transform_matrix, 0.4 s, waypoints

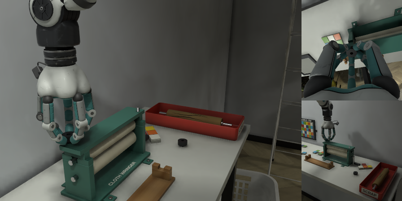R 721 114 154, -1 0 -100, -94 -33 0, 22, tips 0 -19 146, 19 -7 145, 11 15 146, -12 16 146, -19 -6 146. Camera 327 531 409, 41 -85 -32, -90 -43 0
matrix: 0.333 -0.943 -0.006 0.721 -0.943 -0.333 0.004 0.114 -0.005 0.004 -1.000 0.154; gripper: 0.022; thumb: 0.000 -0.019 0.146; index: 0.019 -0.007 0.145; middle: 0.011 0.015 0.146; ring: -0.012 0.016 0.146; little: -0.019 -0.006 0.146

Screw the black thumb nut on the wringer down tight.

matrix: 0.333 -0.943 -0.006 0.721 -0.943 -0.333 0.002 0.113 -0.004 0.005 -1.000 0.154; thumb: 0.000 -0.020 0.146; index: 0.020 -0.007 0.145; middle: 0.011 0.016 0.146; ring: -0.012 0.017 0.146; little: -0.020 -0.006 0.146
